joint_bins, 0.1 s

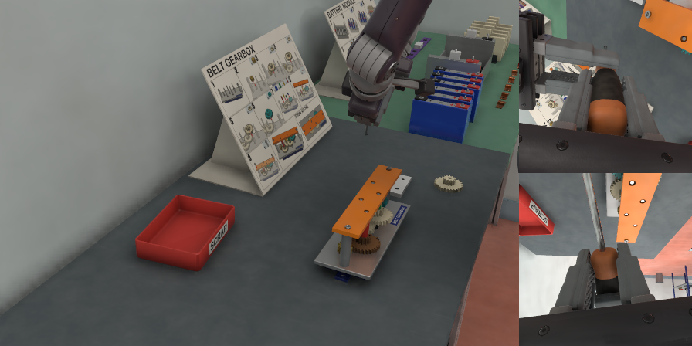R joints -4 19 38 97 69 43 -157, 424 -23 1081, 5 65 -76, -98 -11 -16, 26. L joints -5 8 49 99 87 44 -70, 418 4 1104, 19 -72 -67, 3 69 -73, 30. Torso joints 852. Base. Camera 127 1055 1541, 38 -79 -47, -90 -45 2

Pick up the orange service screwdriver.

128 128 128 128 128 128 128 164 128 128 128 128 128 128 128 56 128 128 128 128
